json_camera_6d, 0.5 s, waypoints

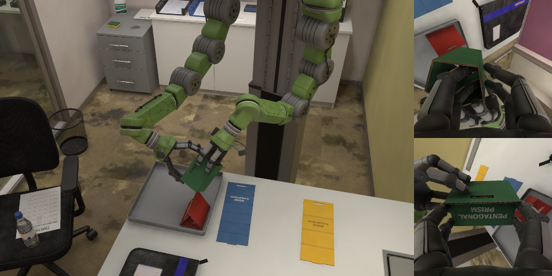R -55 96 1399, 82 54 20, -57 79 24, 113, tips 19 -65 147, 18 64 148, -18 64 147, -18 -65 147. L -8 98 1355, -57 78 24, -36 2 -93, 5, tips 19 8 146, 18 -14 146, -18 -9 146, -18 11 146. Base. Camera 1250, -2 -76 -64
{"right": {"position": [-0.055, 0.096, 1.399], "rotation": [0.033, 0.311, -0.950, -0.572, 0.785, 0.237], "gripper": 0.113, "thumb": [0.019, -0.065, 0.147], "index": [0.018, 0.064, 0.148], "middle": [-0.018, 0.064, 0.147], "ring": [-0.018, -0.065, 0.147]}, "left": {"position": [-0.008, 0.098, 1.355], "rotation": [0.738, 0.619, -0.268, -0.360, 0.025, -0.933], "gripper": 0.005, "thumb": [0.019, 0.008, 0.146], "index": [0.018, -0.014, 0.146], "middle": [-0.018, -0.009, 0.146], "ring": [-0.018, 0.011, 0.146]}, "base": [0.000, 0.000, 0.000]}

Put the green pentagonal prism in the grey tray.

{"right": {"position": [-0.055, 0.097, 1.399], "rotation": [0.034, 0.312, -0.949, -0.573, 0.785, 0.237], "gripper": 0.099, "thumb": [0.019, -0.039, 0.150], "index": [0.018, 0.023, 0.149], "middle": [-0.018, 0.023, 0.147], "ring": [-0.018, -0.019, 0.148]}, "left": {"position": [-0.008, 0.098, 1.355], "rotation": [0.738, 0.619, -0.269, -0.360, 0.024, -0.933], "gripper": 0.042, "thumb": [0.019, 0.028, 0.146], "index": [0.018, -0.029, 0.146], "middle": [-0.018, -0.028, 0.146], "ring": [-0.018, 0.028, 0.146]}, "base": [0.000, 0.000, 0.000]}
